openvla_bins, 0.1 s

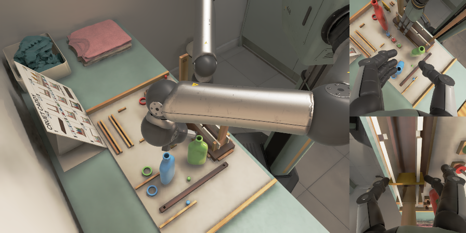R 85 -21 1088, -5 45 89, -82 49 -30, 77, tips 0 -51 146, 23 78 145, 0 44 146, -23 82 144. L 4 46 764, 16 9 98, 97 17 -17, 46, tips 0 33 144, 23 -31 146, 0 -31 146, -23 -32 146. Base. Camera 949, -1 -60 -80

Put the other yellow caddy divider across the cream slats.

128 124 122 127 126 125 176 128 124 128 128 134 125 128 131 128 128 133 125 128 128 128 128 128 128 95 128 128 128 128 128 128 128 128 128 128 128 128 128 128 128
